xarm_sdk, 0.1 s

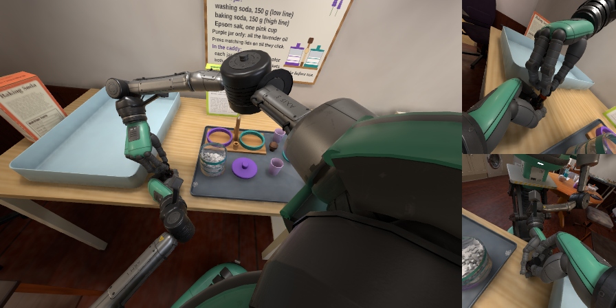R 464 -134 93, -22 -27 -94, -78 62 0, 14, tips 15 30 124, 24 58 126, 6 60 126, -10 43 56, -22 42 51. L 469 -153 30, 59 -70 -40, -76 -65 1, 0, tips 18 -38 122, 17 -52 122, 6 -46 60, -10 -43 55, -22 -42 51. Base. Head -42 42. Camera 116 -56 494, 46 -50 -73, -66 -74 8
right.set_servo_cartesian([464.1, -133.7, 92.8, 180.0, -20.3, -128.3])
right.set_gripper_position(125)
right.move_thumb(14.8, 29.8, 124.2)
right.move_index(24.3, 58.3, 125.8)
right.move_middle(5.7, 59.6, 125.7)
right.move_ring(-10.0, 43.0, 55.7)
right.move_little(-21.9, 41.9, 50.8)
left.set_servo_cartesian([469.4, -152.6, 30.4, 178.6, -66.7, -48.1])
left.set_gripper_position(0)
left.move_thumb(18.1, -37.6, 121.6)
left.move_index(17.1, -51.6, 122.1)
left.move_middle(6.1, -46.2, 60.2)
left.move_ring(-9.9, -42.9, 55.4)
left.move_little(-22.0, -42.2, 50.5)
base.move(0.0, 0.0, 0.0)
head.move(-42.0, 42.1)

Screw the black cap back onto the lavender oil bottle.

right.set_servo_cartesian([462.4, -137.3, 88.4, 180.0, -19.8, -128.3])
right.set_gripper_position(5)
right.move_thumb(16.3, 39.4, 122.0)
right.move_index(22.7, 51.4, 123.6)
right.move_middle(5.7, 56.4, 124.5)
right.move_ring(-10.0, 42.6, 55.9)
right.move_little(-21.1, 41.1, 51.3)
left.set_servo_cartesian([469.5, -152.4, 29.0, 178.2, -66.8, -47.7])
left.move_thumb(15.8, -64.8, 107.6)
left.move_index(20.4, -35.3, 114.1)
left.move_middle(6.2, -45.3, 62.6)
left.move_ring(-10.2, -42.5, 55.8)
left.move_little(-21.8, -42.3, 50.7)
base.move(0.1, 0.1, 0.0)
